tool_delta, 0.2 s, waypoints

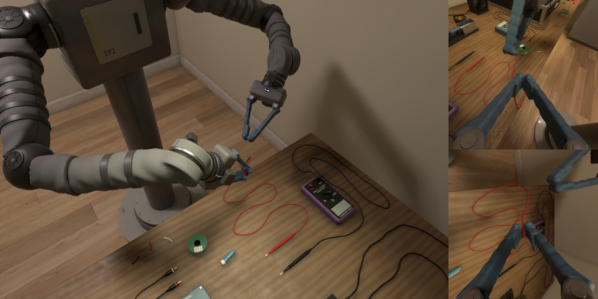R 45 631 476, 50 73 46, 56 -68 47, 7. L 64 611 588, -43 53 -73, -87 0 50, 0. Camera 798, -1 75 66, 100 1 0

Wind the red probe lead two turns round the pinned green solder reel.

R522527474501498455493 L500500500500500500501
